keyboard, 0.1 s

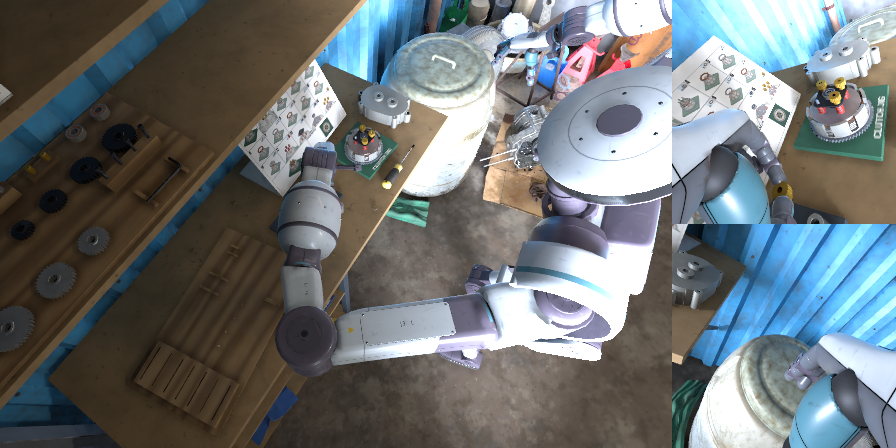R 560 1033 1072, 1 100 0, -68 0 73, 119, tips 21 -14 152, 30 130 154, 6 130 155. L -78 1055 685, 1 100 -1, 13 -1 -99, 5, tips 25 -39 133, 27 -74 136, 9 -56 79. Base. Camera 1185, -5 90 43, 100 5 0

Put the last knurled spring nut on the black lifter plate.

L> d10 f1 w21 q1 x5
